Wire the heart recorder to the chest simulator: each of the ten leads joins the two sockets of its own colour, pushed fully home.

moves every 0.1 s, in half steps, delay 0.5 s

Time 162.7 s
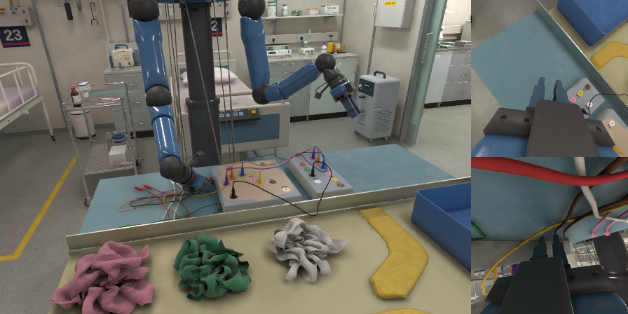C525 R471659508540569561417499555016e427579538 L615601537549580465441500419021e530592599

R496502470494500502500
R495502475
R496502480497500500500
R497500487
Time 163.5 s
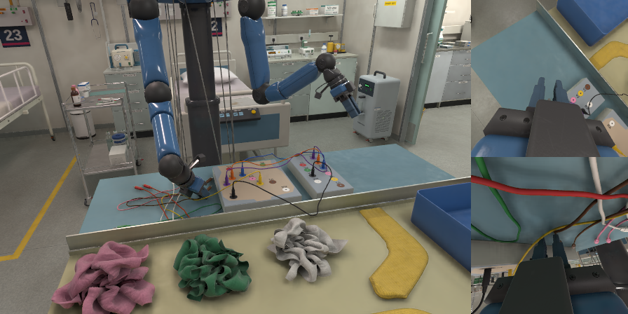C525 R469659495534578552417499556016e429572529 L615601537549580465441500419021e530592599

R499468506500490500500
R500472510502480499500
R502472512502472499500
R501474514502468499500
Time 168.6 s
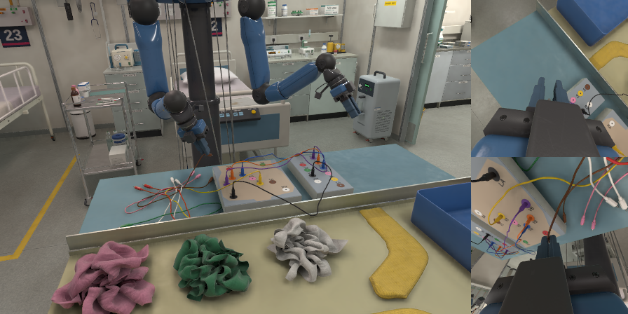C525 R472623514536591519409530529005e419592573 L615601537549580465441501419021e530592599

R577470499479480512500
R581488491484478518500
R580504484488480523500
R579514477484482518500
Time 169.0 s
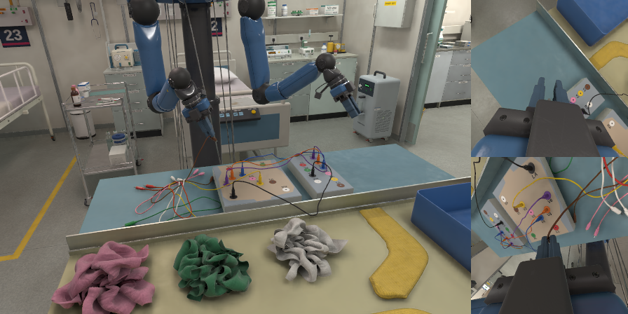C525 R478608518541591497409541511005e417593579 L615601537549580465441501419021e530592599

R579522474476482509500
R575530472471482503500
R570536469469484500500
R569544467468484495500
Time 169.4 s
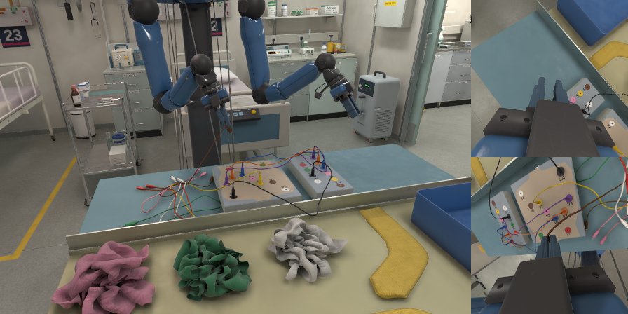C525 R494602518534593487406533490005e426591572 L615601537549580465441501419021e530592599

R563552467468482495500
R553562470467482498500
R544570475467482498500
R529572482469482497500
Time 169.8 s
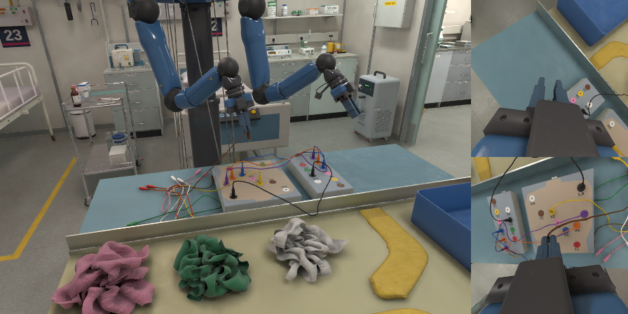C525 R512607513527593476406520473005e438588568 L615601537549580465441501419021e530592599

R515570487469484497500
R506558492473486496500
R500544497482490497500
R497526500489494499500
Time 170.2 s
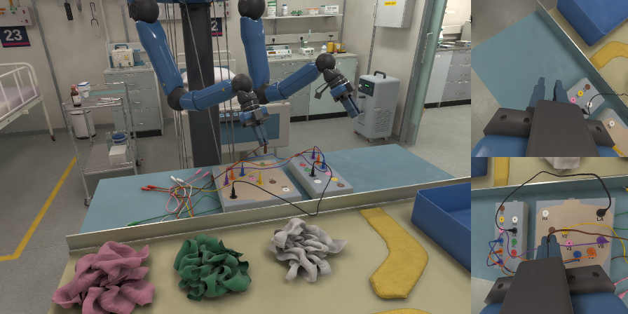C525 R525616506532586461410514459005e440587569 L615601537549580465441501419021e530592599

hold
hold
hold
hold
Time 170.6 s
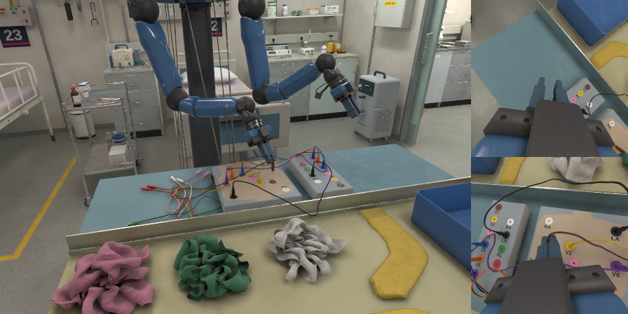C525 R532631503538575446416504445005e438589572 L615601537549580465441500419021e530592599

hold
R499510498
R499520498
R499518498
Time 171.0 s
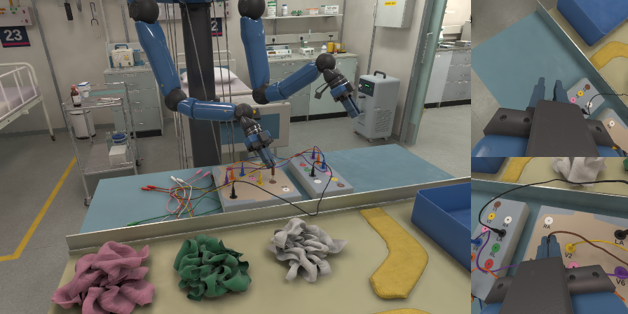C525 R532636503541571442419501442005e436589573 L615601537549580465441501419021e530592599

R499514498
R500514500
R501512502
R498510501
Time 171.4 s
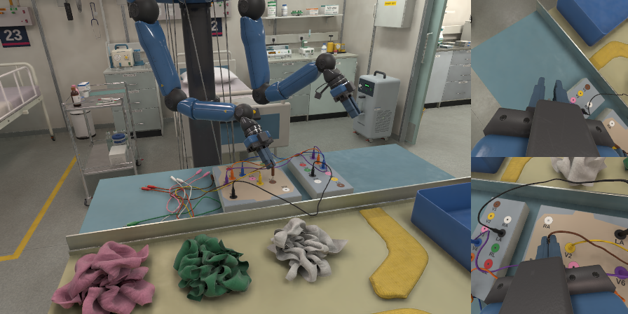C525 R531636502541571443419501442005e436589573 L615601537549580465441500419021e530592599

R498508501
hold
hold
hold
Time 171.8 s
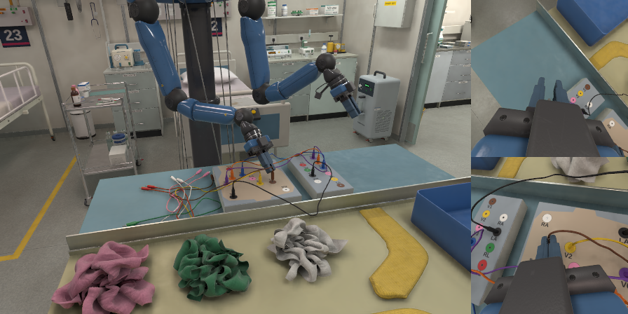C525 R531641502541570442418501442005e437589572 L615601537549580465441500419021e530592599

R498512501503500503500
R498520501
R497528503504500505500
R495536504508500506500
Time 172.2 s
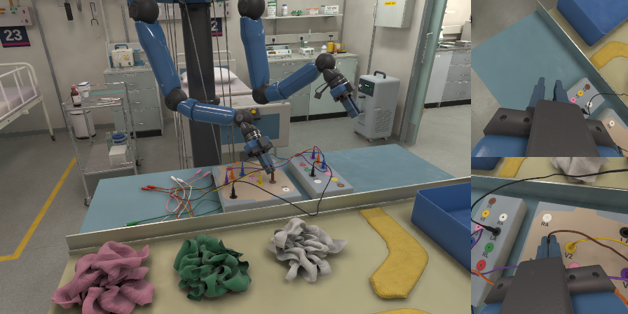C525 R531641502542570442419501442005e437589573 L615601537549580465441500419021e530592599

R494538502509500508500
R493538504509500508500
hold
R494538502
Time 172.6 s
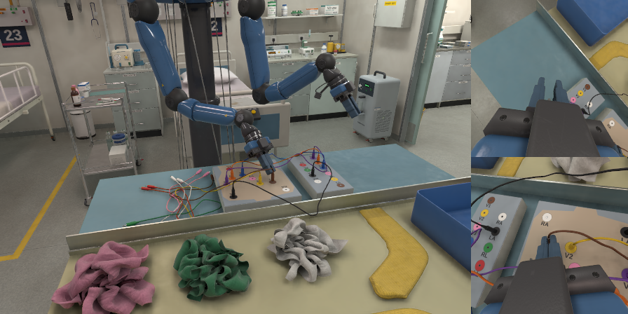C525 R531642502541570442419500442005e437589572 L615601537549580465441500419021e530592599

hold
hold
R496522501507500505500
R497510500504500502500
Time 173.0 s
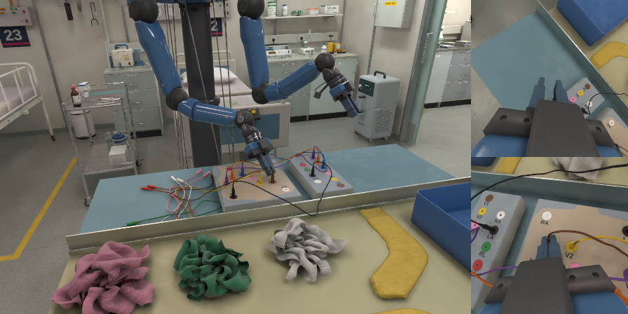C525 R531643502541571443419500442005e438588572 L615600537549580465441500419021e530592599

R497502500501500502500
R499498498500500500500
R499496498
hold
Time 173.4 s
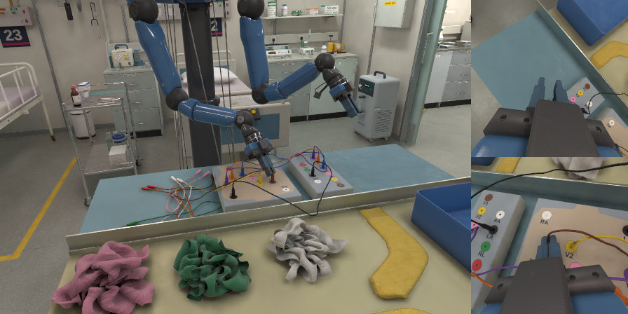C525 R531644502541571442419500442005e438588572 L615600537549580465441500419021e530592599

hold
hold
R500498500499500498516
R500500500
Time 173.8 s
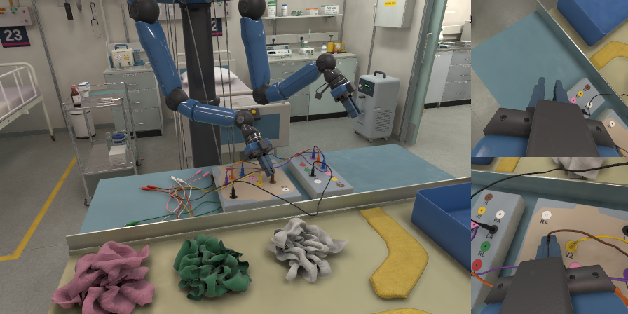C525 R531644502541571443419500442005e437589572 L616601537549580465441500419021e530592599

hold
R498500501
R492498509
R487492519
R485474517503502500500
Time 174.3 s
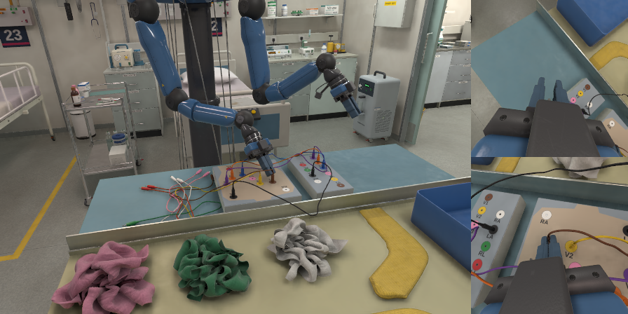C525 R531644502541571443419500442005e437589572 L615601537549580465441500419021e530592599

R489454512508506501500
R489448506516510500500
R487450506520512499519
R484452505526516500500
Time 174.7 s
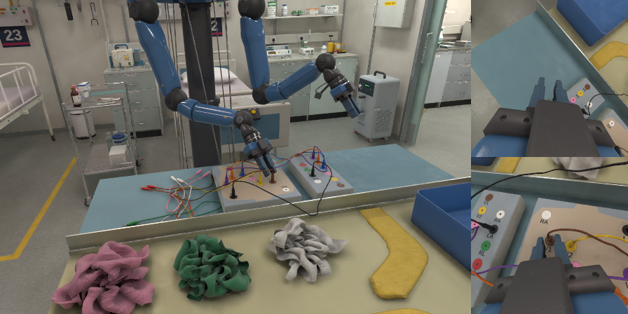C525 R531643503541571443419500442021e436589573 L615601537549580465441501419021e530592599

R479454506530518499500
R475454505532520498500
R470456504533520499500
R464458503531520500500
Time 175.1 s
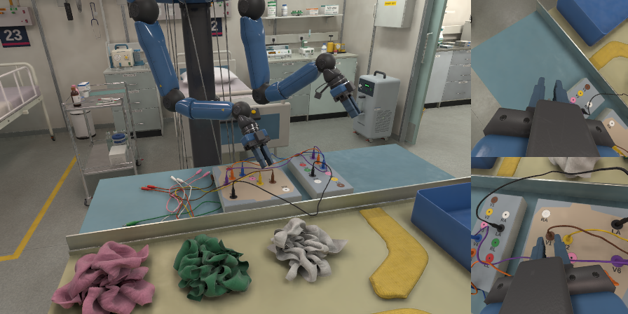C525 R528635506539575446416504445021e434590574 L615601537549580465441500419021e530592599

R460462502530520499500
R456470497532520498500
R452476498533520499500
R449484498531520500500
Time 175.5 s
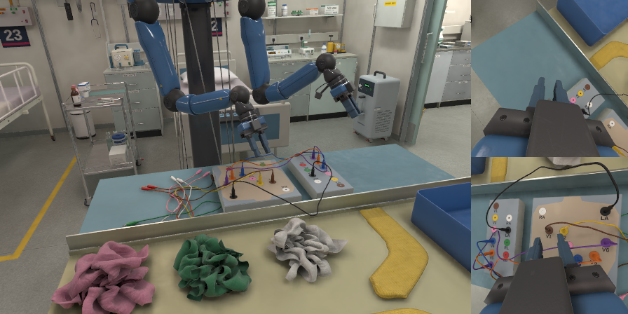C525 R523624507534585458410516459039e436589572 L615601537549580465441500419021e530592599

R448490496531518500500
R447498495533518499500
R445506496533520499500
R448514499530520499500
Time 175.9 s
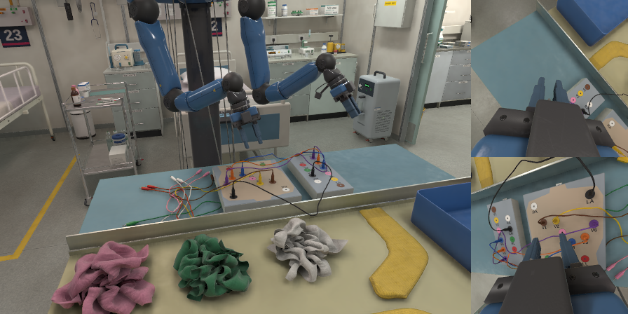C525 R514616508530592475406524478040e436588567 L615601537549580465441500419021e530592599

R450518499530520499500
R452524498533520499500
R455528498533518499500
R459530500530520499500
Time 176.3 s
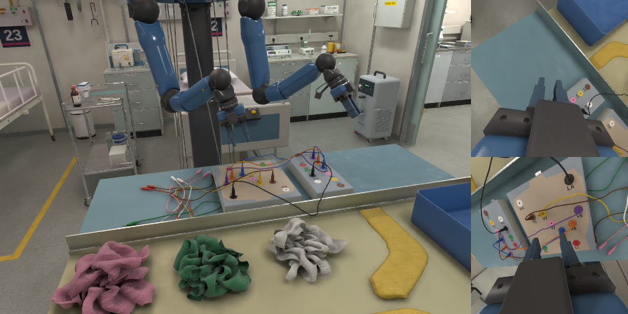C525 R503614507528596494404528499040e435588563 L615601537549580465441500419021e530592599

R460534502529520497500
R461536503529520497500
R465538505530520499500
R467540507530520499500
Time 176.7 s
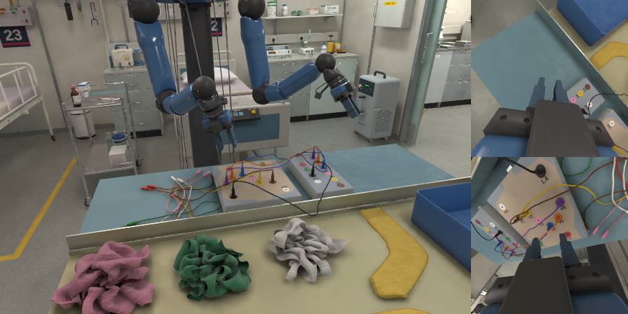C525 R491618506530595514406527520040e430588560 L615601537549580465441500419021e530592599

R468540508531518500500
R472540513533518499500
R476540515533518499500
R478538518528516500500
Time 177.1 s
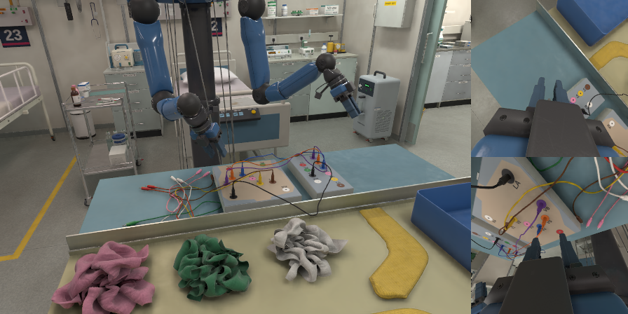C525 R482625507535589530411521540040e426588559 L615601537549580465441500419021e530592599

R484532518520512499500
R492518512510506500500
R498504504503502500500
hold
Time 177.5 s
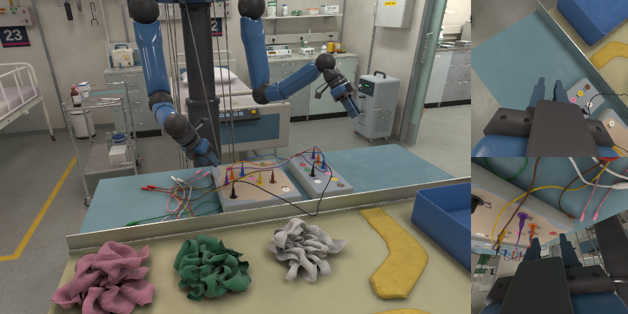C525 R475634509541579546418510557040e423588557 L615601537549580465441500419021e530592599

hold
R492500519
R483502537
R480504548
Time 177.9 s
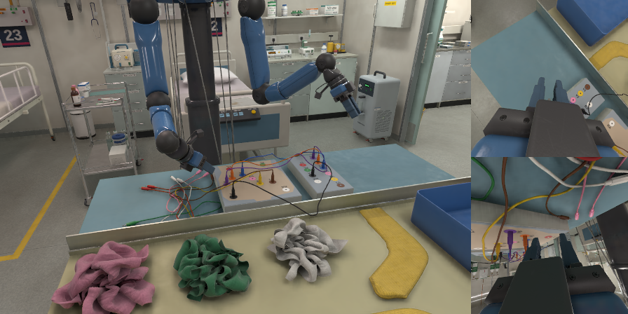C525 R472641512546570554424500565040e422588556 L615601537549580465441501419021e530592599

R478506552497502500500
R476508553
R478510552
R481512546
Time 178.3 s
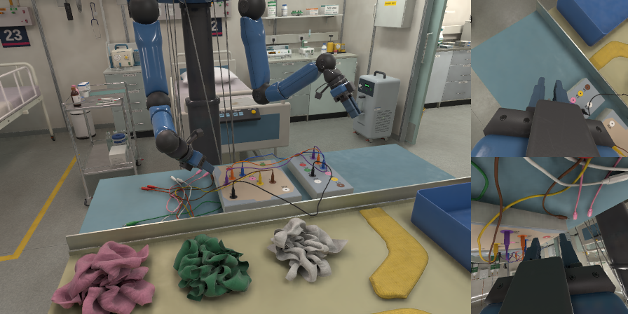C525 R471641515546571554424500565040e421589558 L615601536549580465441501419021e530592599

R485512538503498500500
R491508523
hold
hold
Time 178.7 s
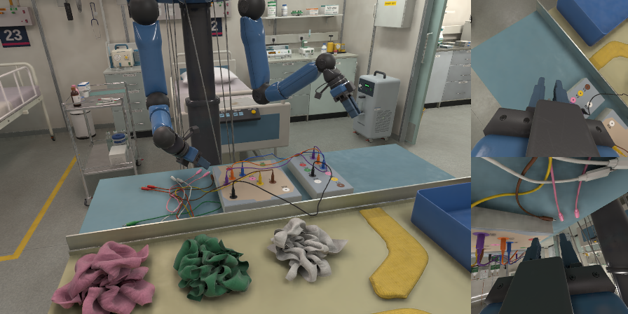C525 R466643526547571552425501566040e417592570 L615601537549580465441500419021e530592599

hold
R506508511500498500487
R512516521
R512524524
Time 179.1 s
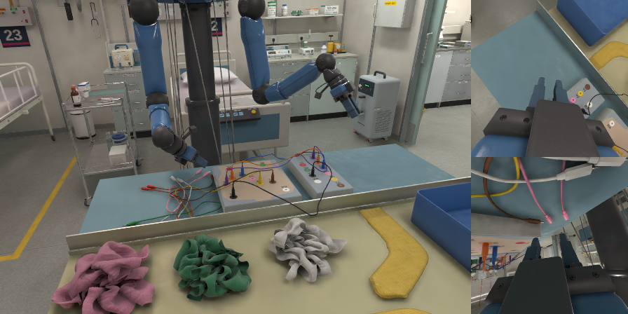C525 R463645533546571553424500565040e415593578 L615601537549580465441500419021e530592599

R509528521501498502500
R507532512
R505532506
R501532504500498500500
R500530503
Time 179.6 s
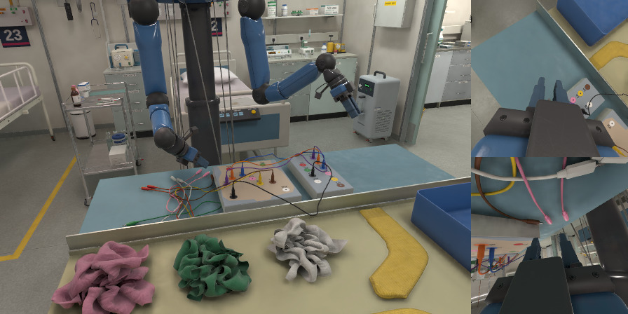C525 R464647535546571554424500565040e415593579 L615601537549580465441501419021e530592599

R501522502
R501514502
R498506501
hold
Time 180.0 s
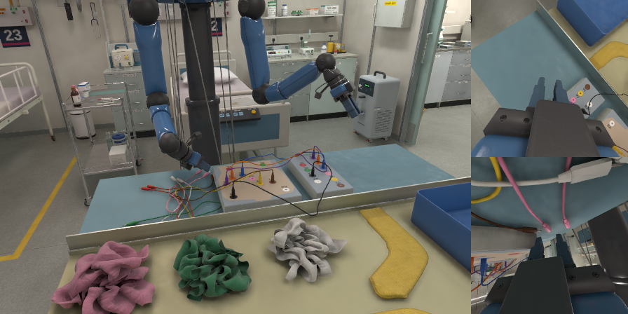C525 R466653538545571555423499564027e415593580 L615601537549580465441500419021e530592599

R500500500
R500500500500500500473
hold
hold
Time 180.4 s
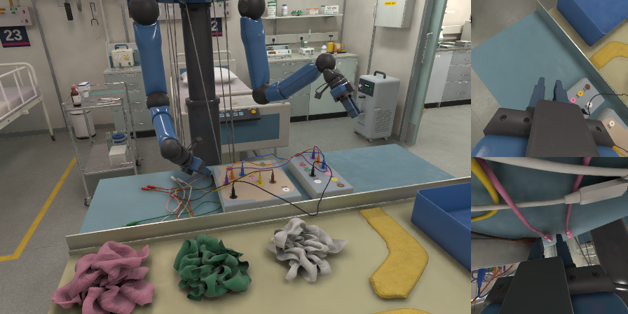C525 R466659539544571555422499563027e415593578 L615601537549580465441501419021e530592599

hold
hold
hold
hold
hold
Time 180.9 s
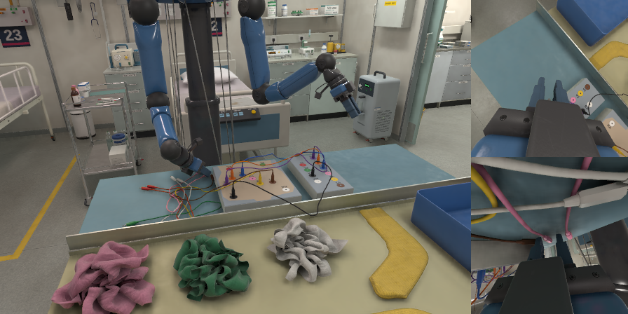C525 R466659539544571555422499563027e415593578 L615601537549580465441501419021e530592599

R502482499497498497500
R502464499496496495500
R503456500492490491500
R506454498489484486500
R506452495485480484500
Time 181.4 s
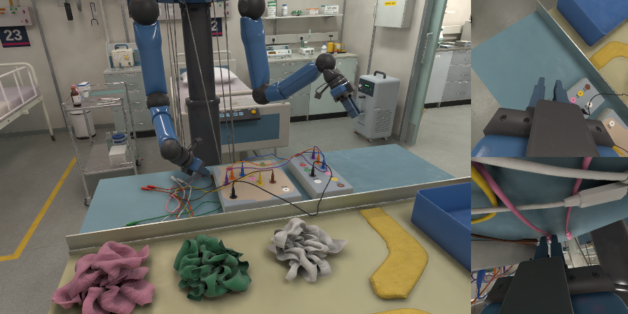C525 R466659539544571555422499563010e415593578 L615601537549580465441500419021e530592599

R508452494482478481500
R511454494482476478500
R512454493481476480500
R512454490478478479500
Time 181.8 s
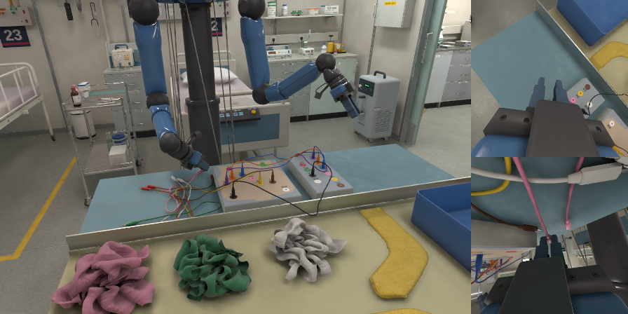C525 R467652538545571554419507558010e415593580 L615601537549580465441501419021e530592599

R514454491477480478500
R515454490475482479500
R517454489475482479500
R518456488475482479500
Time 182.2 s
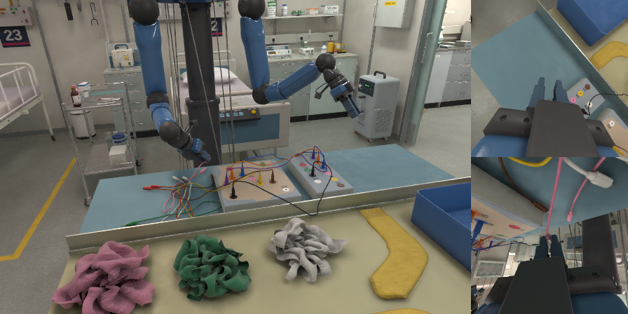C525 R469641537546572552413526541010e414593581 L615601537549580465441501419021e530592599

R520456486475482479500
R521456485475480479500
R521456485476480481500
R521458485476480481500
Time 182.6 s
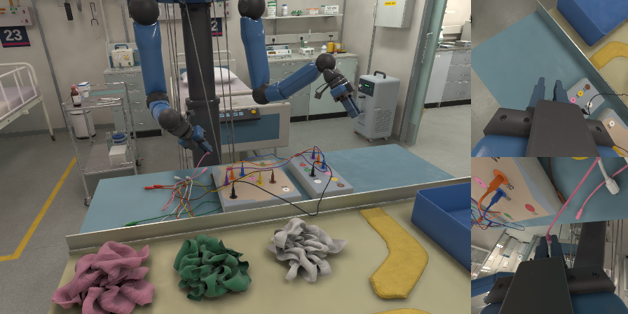C525 R472631534550573546414546521010e414593582 L615601537549580465441501419021e530592599

R523460484476478481500
R527460483478478482500
R529462482476478483500
R529466482476478483500
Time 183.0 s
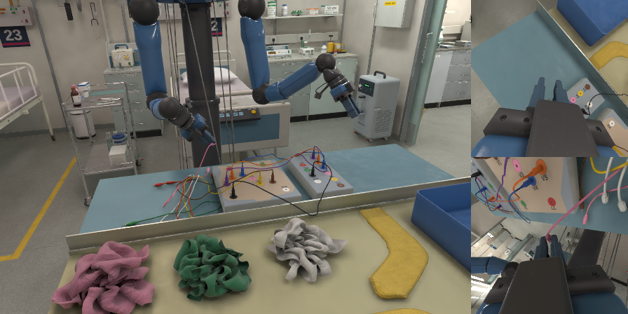C525 R476621531556573539421561498010e414593582 L615601537549580465441501419021e530592599

R530468480477476485500
R532472479479474486500
R534476478480474488500
R538482477480472488500
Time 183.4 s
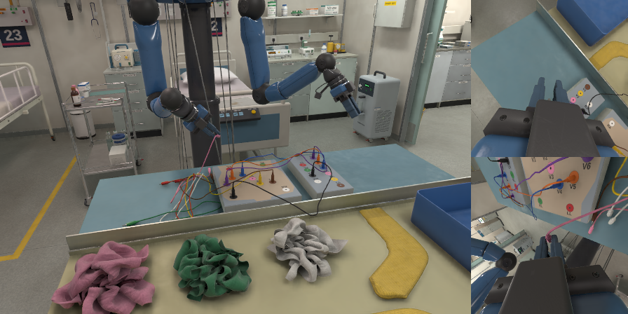C525 R482612528560572536433569474010e416593578 L615601537549580465441501419021e530592599

R539488476481470490500
R537496475482470491500
R537504475481468492500
R536514478480470491500
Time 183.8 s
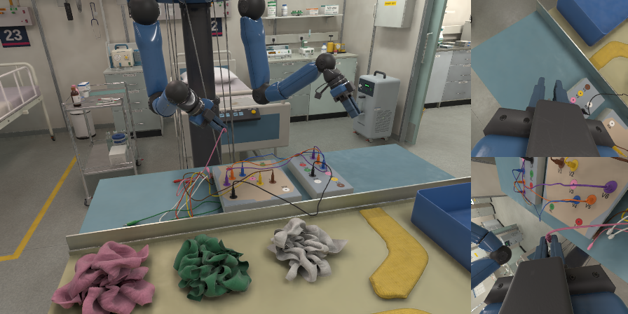C525 R489606523561571535448569450010e420592571 L615601537549580465441501419021e530592599

R536520478481472490500
R532526479480474485500
R528530480479476484500
R525536483477478485500
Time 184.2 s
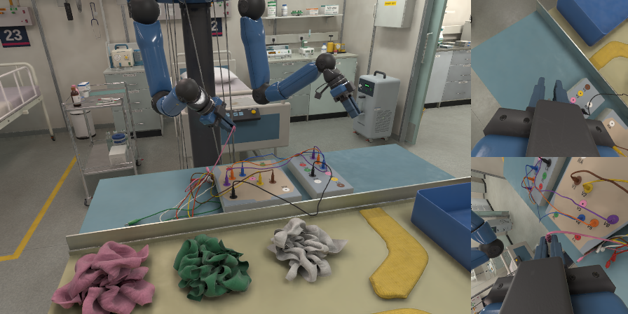C525 R497604518558572539467564431010e426589562 L615601537549580465441501419021e530592599

R523538484476478483500
R518540488478476482500
R515544490477476485500
R514546491477476485500
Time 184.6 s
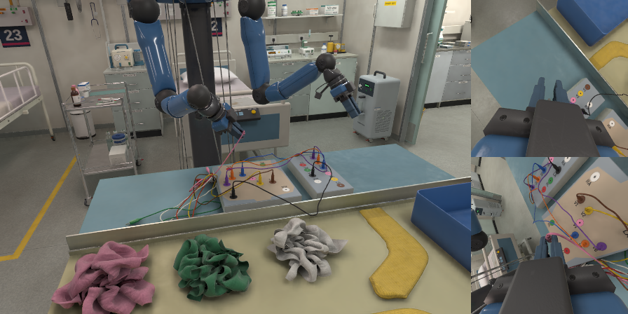C525 R505609513556572541490555417010e431586555 L615601537549580465441501419021e530592599

R511544494476476483500
R507544496476478483500
R505548496477478485500
R503548497477476485500
